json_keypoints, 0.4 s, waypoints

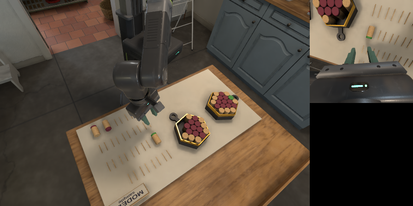R 383 -461 92, 23 14 -96, 2 -99 -14, 36. Base. Camera 565 -695 632, -32 45 -83, 77 63 4
{"arm": {"points": [355.0, -477.4, 207.7, 382.5, -432.9, 96.1, 383.5, -488.7, 88.3]}, "base": [0.0, 0.0, 0.000]}

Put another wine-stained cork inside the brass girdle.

{"arm": {"points": [332.8, -554.8, 194.3, 319.4, -513.0, 79.1, 308.2, -568.0, 74.3]}}
